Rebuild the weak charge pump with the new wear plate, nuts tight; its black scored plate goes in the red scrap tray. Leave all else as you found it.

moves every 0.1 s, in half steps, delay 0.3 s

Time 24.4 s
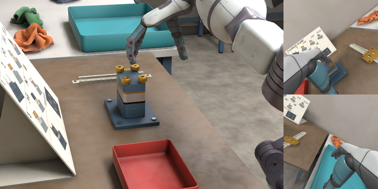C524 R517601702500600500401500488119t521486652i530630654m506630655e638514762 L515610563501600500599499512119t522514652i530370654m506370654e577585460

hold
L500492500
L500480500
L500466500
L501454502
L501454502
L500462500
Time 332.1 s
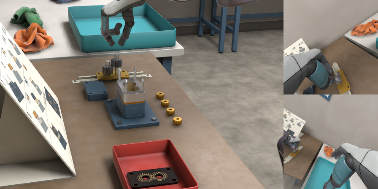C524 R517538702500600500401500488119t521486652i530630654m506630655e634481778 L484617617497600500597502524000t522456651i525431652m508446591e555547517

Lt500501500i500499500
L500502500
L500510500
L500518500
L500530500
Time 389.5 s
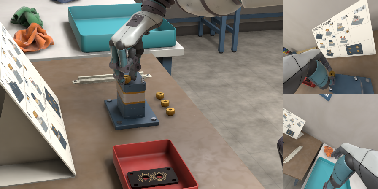C524 R517539702500600500401500488119t521486652i530630654m506630655e634482778 L494616539500600500570500572007t522461653i524422654m509444578e586540470

L495504496503594500500e562470449
L496504498503594500500
L496504498503590500500
L496504501503584500500e522462480
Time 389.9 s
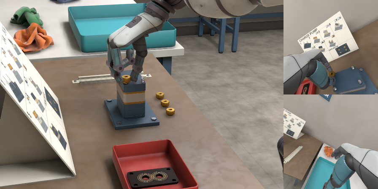C524 R517538702500600500401500488119t521486652i530630654m506630655e634482778 L494616539500600499594500534007t522461653i523422654m509444578e593536464

L496504501503574500500e505452491
L497504500503564500500
L497504500502556499500
L498504501502554499500
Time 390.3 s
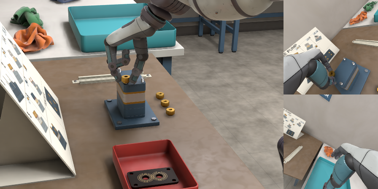C524 R517538701500600500401500488119t521486652i530630654m506630655e634482778 L493616538500600499596500473007t522461653i524422654m509444578e600530457

L497504502502554499500
L497504502502554499500
L497504502502556499500e490552513
L498504504502562499500e489578519
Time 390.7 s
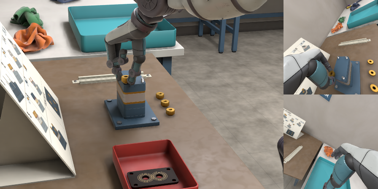C524 R517539702500600500401500488119t521486652i530630654m506630655e634481778 L493616538500600499578500438007t522461653i523422654m509444578e599524457

L498504504502572499500e479592532
L498504504502582499500
L499504506500590497500
L501504507499594498500
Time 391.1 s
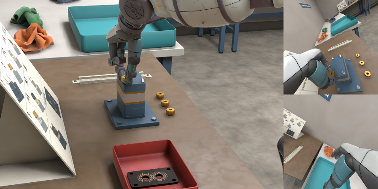C524 R517538702500600500401500488119t521486652i530630654m506630655e634482778 L492616539500600500540500408007t522461653i524423654m509444578e596537462

L501504507499596498500
L502504506498590497500t501491498i501508498
L502504506498574497500t500498500i500501500e437494562
L502504506498552497500t500501500i500499500
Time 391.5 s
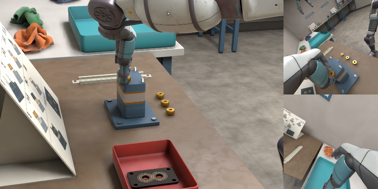C524 R517538702500600500401500488119t521486652i530630654m506630655e633481778 L492616540499600501476501403007t522461653i523422654m509444578e583544474

L502502503498526497500
L501500502499510498500i500499500
Lt501499499i500498500
Lt500501499i499498500
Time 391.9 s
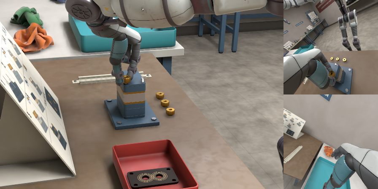C524 R517539702500600500401500488119t521486652i530630654m506630655e634482778 L493616540500600500442501419011t522464653i523421654m509444578e574543483

L501500502500490500500i500498500
L500500500500468500500i500500499
L499500498500442500500i500501500
L500500497500418500500t501499500e564498435
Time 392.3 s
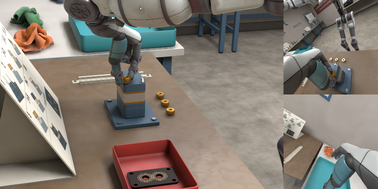C524 R517538702500600500401500488119t521486652i530630654m506630655e634482778 L493616541500600500442500418013t522465653i523419654m509444578e574543483

L502500496501402502500
L501498494501398502500
L502498496502402503500e575472434
L500498497502416503500
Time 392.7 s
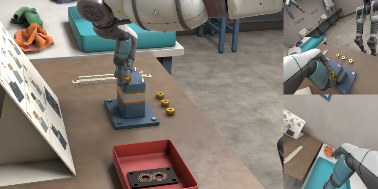C524 R517538702500600499401500488119t521486652i530630654m506630655e634482778 L492616540501600499492499400013t522466653i523420654m509444578e586543471

L500498497502426503500
L502504499502432503500e537474469
L500498497501434504500
L502498499501438504500e529502482
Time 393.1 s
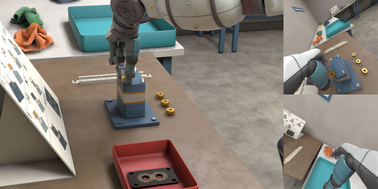C524 R517538702500600500401500488119t521486652i530630654m506630655e634482778 L493616540502600499551499414013t522465653i523420654m509444578e597538461

L503498500501438502500t500498500e530538490
L504502499501434502500e529566498
L502500496500430503500e524572504
L499498496498426504500
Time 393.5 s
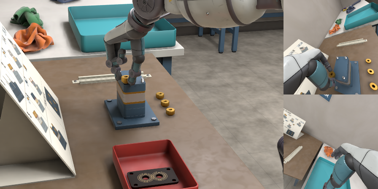C524 R517538702500600500401500488119t521486652i530630654m506630655e634482778 L493616539501600501584499445013t522465653i523420654m509444578e603538457

L500498497497416502500
L502498499498408501500t500501501i500498501m500501507
L504500502498402501500i500501501m499502515
L503500500496398501500i500503500e441542558
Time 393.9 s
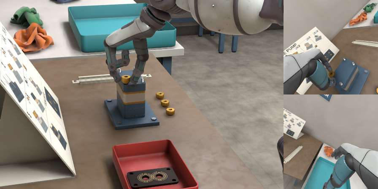C524 R517538701500600500401500488119t521486652i530630654m506630655e634482778 L493616538501600501600500495012t522464653i523420654m509444578e605549459

L501500502496408501500i501506500m500500507
L501498502494424499500i501505500
L504502502496452498500i501505500
L501500502t500493499i500504499
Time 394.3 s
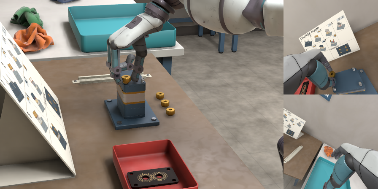C524 R517538702500600500401500488119t521486652i530630654m506630655e634482778 L494616538499600502585499553011t522465654i523421655m508446592e599556466

L500500500497508500500t500487497i501510497m500500497e499490496
L500500500497532500500t501482495i502515495m500501496
L499500498499556498500t502483495i503516494m500500496
L496500498500578500500t502482495i503518494m500500496e550466446
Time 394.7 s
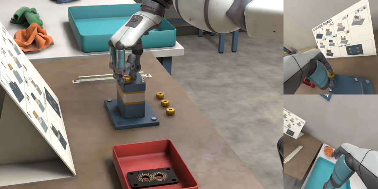C524 R517539702500600500401500488119t521486652i530630654m506630655e633481778 L494616539499600501567500574009t521464654i524424655m509446593e592561474

L496500498500592500500m500500496
L497498500503596500500i503517495m500500496
L497498500503592500500m500500496e544460458
L497500502503588500500
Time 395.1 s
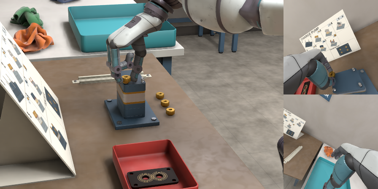C524 R517538702500600500401500488119t521486652i530630654m506630655e634482778 L494616539500600499592500539007t521463653i524424655m509446587e598556467

L497500502503582500500m500500496e511454479
L498500501504574499500
L498500501504568499500
L498500501504564499500m500499498
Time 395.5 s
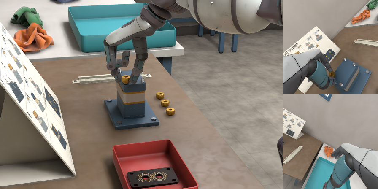C524 R517538702500600500401500488119t521486652i530630654m506630655e634482778 L493616539500600499595499469007t521463653i524424655m509446582e605546458

L498500501502564499500
L498500504502566499500
L499500506502570499500
L501500504502576499500
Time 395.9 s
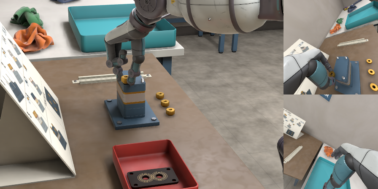C524 R517538702500600500401500488119t521486652i530630654m506630655e634482778 L493616539500600500571500430008t521463653i524424655m509445579e603543458

L501500504499582498500
L501500504499588498500
L502500506499594498500
L502500506498596497500e420500573
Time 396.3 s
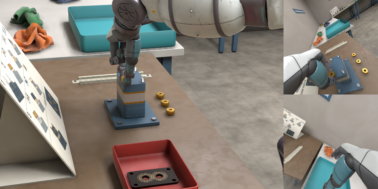C524 R517538701500600500401500488119t521486652i530630654m506630655e634482778 L492616540499600501525501403008t521463653i524424655m509445579e595547465

L504500505498588497500t502489498i501510497
L504498505498572497500t500498500i500502500
L502500503496552498500t499500500i500499500
L501500502496528498500
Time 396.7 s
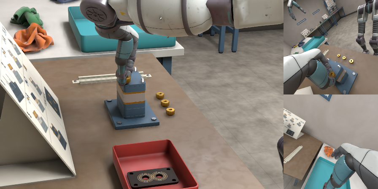C524 R517538701500600500401500488119t521486652i530630654m506630655e634481778 L493616540499600501468501405008t521463653i524424655m509445579e584549474

Lt500499499i500498500
L502500499t500500499i500498500
Lt501503499i500496500
Lt501504500i499494500m500501506
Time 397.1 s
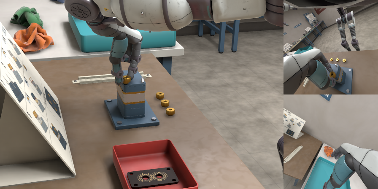C524 R517539702500600500401500488119t521486652i530630654m506630655e634481778 L493616541500600501440501420011t520466654i524423655m509445579e575548484

Lt501503500m500502509
Lt501500500m500501509
L500500500500490500500t500498500m500499507e505494491
L499500498500468500500m500500503
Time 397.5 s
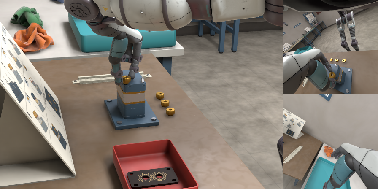C524 R517538702500600500401500488119t521486652i530630654m506630655e634482778 L493616541500600500441501420017t521470653i524417655m509446584e575548484

L499500496500442500500m500500503
L501502494500418500500m500500502e567506436
L501500494501402502500
L501498494501398502500
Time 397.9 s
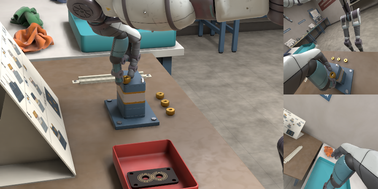C524 R517539702500600500401500488119t521486652i530630654m506630655e634482778 L493616541501600500459500409016t521468653i523416655m509447591e579548479

L501500494502402503500e580488433
L499498496502412503500m500499501
L500500497502422503500
L502500499502428503500
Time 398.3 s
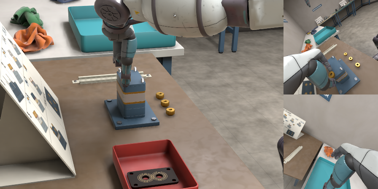C524 R517538701500600500401500488119t521486652i530630654m506630655e634482778 L493616540502600499527498404016t521468653i523416655m509446592e594547466

L502500499502430503500e542504475
L503498498501430504500e540536489
L503500498500428503500e540568502
L503500498500422503500e532586515
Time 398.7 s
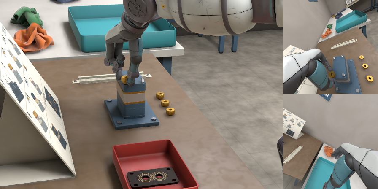C524 R517538702500600500401500488119t521486652i530630654m506630655e634482778 L492616539501600500572499430016t521468653i523416655m509445593e603545459

L503502498498418501500
L502502496498410501500
L500496497497404502500t500499500i500503500
L503502500497398502500t500496500i500506500
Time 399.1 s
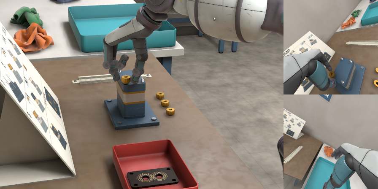C524 R517539702500600500401500488119t521486652i530630654m506630655e634482778 L493616539501600501597499477016t521468653i523416655m509445593e609559461

L504500502496396501500t500495500i500507500
L504500502496406501500t500495500i501507500
L502500503496424501500t500498500i501507500e447534562
L501500502496452498500t501496499i501506498m500500499
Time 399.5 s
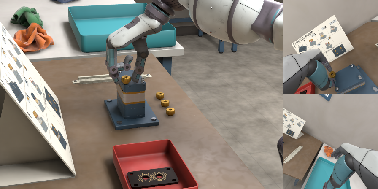C524 R517538702500600500401500488119t521486652i530630654m506630655e634481778 L494616538500600502593499537012t521465653i523420655m509445593e605566467

Lt502489497i501511496m500500496
L500500500497508500500t503483495i503517494
L500500500497530500500t503483495m500500496
L499498498498556501500t504483495i503517494m500500496
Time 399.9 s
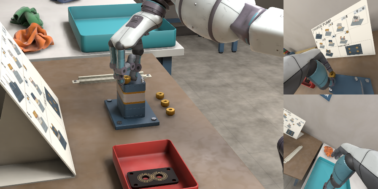C524 R517539702500600500401500488119t521486652i530630654m506630655e634481778 L494616538500600501566499575008t520464653i524424655m509445592e596574479

L497498500500578500500m500500496e547460440
L496498501502592499500m500500496
L496498501503596500500m500500496
L497498502503592500500
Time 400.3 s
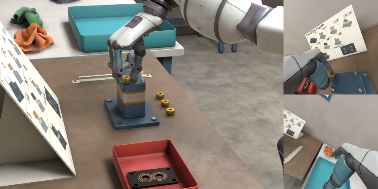C524 R517538702500600500401500488119t521486652i530630654m506630655e634482778 L494616538500600499589500546007t521463653i524425655m509445586e602570471

L497498502503586500500m500500496e525456463
L498498504504582499500e508450471
L500498503504578499500
L500498503504574499500m500499498
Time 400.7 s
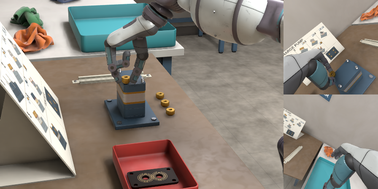C524 R517538701500600500401500488119t521486652i530630654m506630655e634482778 L493616538500600498600499491007t521462653i524424655m509445582e608563464

L501498504504572499500e482482503
L501498504504572499500
L501498504502574499500
L502498506500580497500
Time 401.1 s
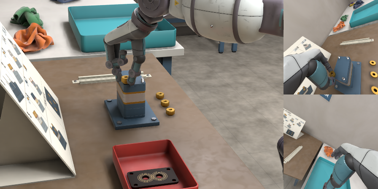C524 R517539702500600500401500488119t521486652i530630654m506630655e634482778 L492616539500600499580500440007t521462653i524424655m509444579e608555460

L502498506500584497500
L502498506500590497500
L505498506499592498500e424498559
L506498505499594498500e419490565
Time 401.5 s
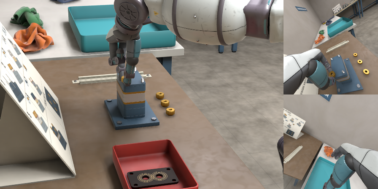C524 R517539702500600500401500488119t521486652i530630654m506630655e634481778 L492616540500600500530500405008t520462653i524424655m509444578e598556466

L505498504498592497500t503487497i502513496e420486567
L505498504498578497500t501496499i500504499
L505498504496560498500t501500500i500499500
L504498502496534498500
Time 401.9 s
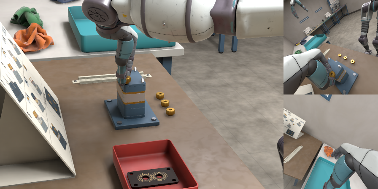C524 R517538702500600500401500488119t521486652i530630654m506630655e634481778 L492616540499600502473501404008t520463653i524425655m509444578e587556475

Lt500499500i500498500
Lt500499499
Lt500501499i500497500
Lt500502499i499496500
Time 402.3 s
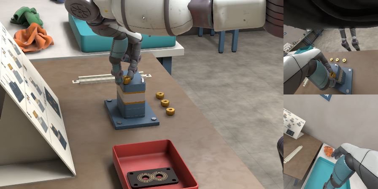C524 R517539702500600500401500488119t521486652i530630654m506630655e634482778 L493616541500600501441501420012t520466653i524423655m509444578e577554485

hold
L500500497498496501500
L500500497498476501500i500498500m500501504
L499500496500450500500t501499501i500498500m500501507e537504463
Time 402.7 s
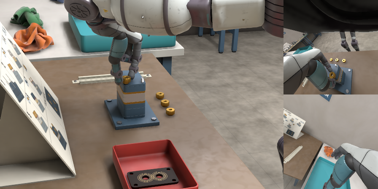C524 R517539702500600500401500488119t521486652i530630654m506630655e634482778 L493616541501600500441501419016t520468652i523419655m509444578e576554485

L499500496500424500500m500500507
L498500494501406502500m500500504
L501502494501398502500m500500503e586508425
L499500496502398503500m499500503
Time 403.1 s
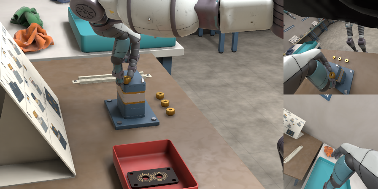C524 R517539702500600500401500488119t521486652i530630654m506630655e634482778 L493616541501600499461500408016t520468653i523417655m509445584e580555482

L499498496502408503500
L500500497502416503500m500500503e563488454
L500498497502422503500m500500503
L502500499502424503500e547510476
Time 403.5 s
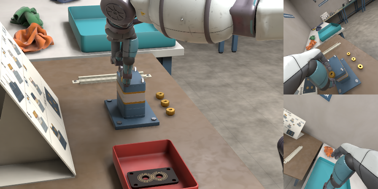C524 R517538702500600499401500488119t521486652i530630654m506630655e634482778 L493616539502600499537498407016t521467653i523417655m508445588e598555466

L502502499501424504500m500500502e546550494
L502502499501422504500m500500502e541584514
L503500498500416503500e533598530
L505502496498410501500
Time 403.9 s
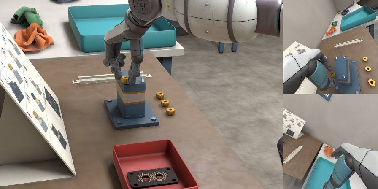C524 R517539702500600500401500488119t521486652i530630654m506630655e634482778 L493616539501600500580499440016t521467653i523417655m508445591e607558461

L502500499497404502500
L502498499497400502500t501498500i500502500
L503500500497398502500t500494500i500505500
L503500500496398501500t500495500i500506500
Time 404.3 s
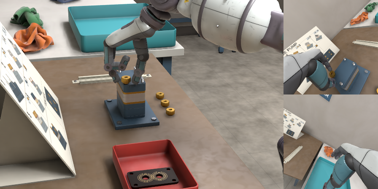C524 R517538702500600500401500488119t521486652i530630654m506630655e634482778 L493616538501600502599499489016t521467653i523417655m509445593e612571466

L502500503496412501500t500495500i501506500
L502500503496430498500t501500500i501506500
L501502502496460498500i501506500e469512539
Lt502494499i500504499
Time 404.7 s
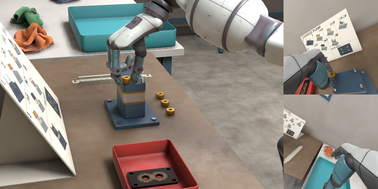C524 R517538702500600500401500488119t521486652i530630654m506630655e634482778 L494616538499600502578499562010t520464654i523423655m509445593e603584481

L500500500497516500500t502487497i501509497m500501497
L498502501497540500500t503480495i502514495m500501496
L497500500498564501500i503516494
L496500498500582500500t503481495i503517494m500500496e547458430
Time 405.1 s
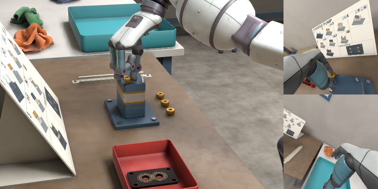C524 R517538702500600500401500488119t521486652i530630654m506630655e634481778 L494616538500600501567500574009t520464654i524425655m509445593e600586485

L496500501502592499500m500500496
L496500501503596500500m500500496
L497500502503596500500m500500496
L498498504504594499500e514440453
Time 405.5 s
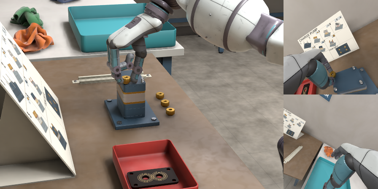C524 R517538702500600500401500488119t521486652i530630654m506630655e634482778 L493616538501600499596500526006t520462653i524425655m509446587e608578473

L498498504504588499500m500500496
L498500504506584501500
L500500503504580499500t503483495m500499497
L501498504503578498500
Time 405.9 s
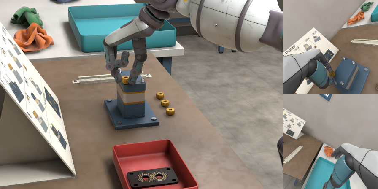C524 R517539702500600500401500488119t521486652i530630654m506630655e634482778 L493616538500600498592499462006t520461653i524424655m509446582e611567464

L501500504503580498500
L502500506503584498500
L502500506500588497500
L504498505499592498500e425490550
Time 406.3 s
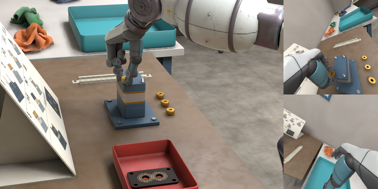C524 R517539702500600500401500488119t521486652i530630654m506630655e634482778 L492616539500600499563500422006t519461653i524424655m509445579e607565465

L504498505499594498500
L505500504499596498500
L505500504498592497500t504489497i502513496e419470558
L505498504498576497500t501496499i500503499
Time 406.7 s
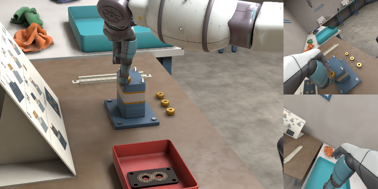C524 R517539702500600500401500488119t521486652i530630654m506630655e634481778 L492616540499600501496501400006t518461653i524424655m509445579e591564475

L506498501496556498500t501499500i500499500
L504498499496530498500t500499500i500498500
Lt501499500
Lt501499499i500499500
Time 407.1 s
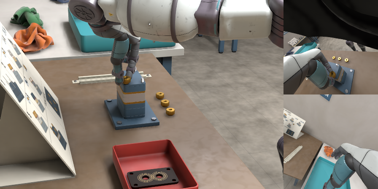C524 R517539702500600500401500488119t521486652i530630654m506630655e633482777 L493616541500600502448501415008t517463653i524424655m509445579e580560484

Lt501502499i499497500
Lt503505500i499494500m500502504
Lt504505500m500500505
Lt503502500m500500505
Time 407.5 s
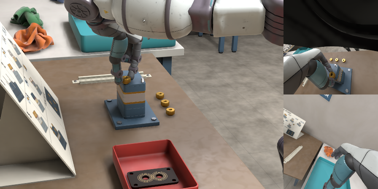C524 R517538702500600500401500488119t521486652i530630654m506630655e634482778 L493616540500600500441500419010t517464653i524422655m509445579e577559487

L500500500500496500500t502499500m500500508
L499500498500476500500i500501500
L499502498500452500500i500501500m500500506e535506467
L499502498500436500500
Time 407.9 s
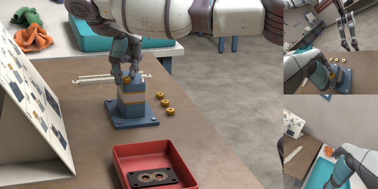C524 R517538702500600500401500488119t521486652i530630654m506630655e634482778 L493616541500600500441500419017t521469653i523416655m509446585e577559487

L498498497501430502500
L499502496501426502500m500500501
L499498496502426503500e567508443
L498498497502426503500
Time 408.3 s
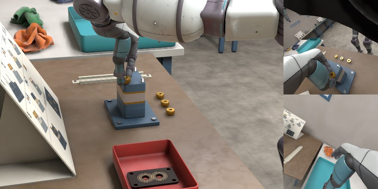C524 R517538702500600500401500488119t521486652i530630654m506630655e634482778 L493616540501600499478499402015t521467653i523417655m509446592e586561479

L500500497502426503500
L500498497502424503500
L502500496502424503500
L500498497502426503500
